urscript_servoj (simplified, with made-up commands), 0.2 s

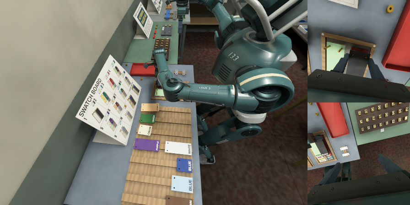R joints 124 80 -92 114 -71 115 -141, 333 -377 1088, 0 0 -100, -1 -100 0, 110. L joints 81 -7 -90 69 -99 89 76, 443 -111 852, 0 1 -100, -1 -100 -1, 57. Torso joints 345. Base. Camera 361 584 1515, 12 -60 -79, -99 -13 -5
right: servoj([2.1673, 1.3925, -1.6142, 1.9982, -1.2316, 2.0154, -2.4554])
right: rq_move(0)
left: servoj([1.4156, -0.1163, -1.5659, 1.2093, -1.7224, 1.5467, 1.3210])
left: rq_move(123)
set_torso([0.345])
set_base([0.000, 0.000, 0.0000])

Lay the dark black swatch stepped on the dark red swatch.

left: servoj([1.4075, -0.1175, -1.5720, 1.2046, -1.7276, 1.5385, 1.3190])
left: rq_move(148)
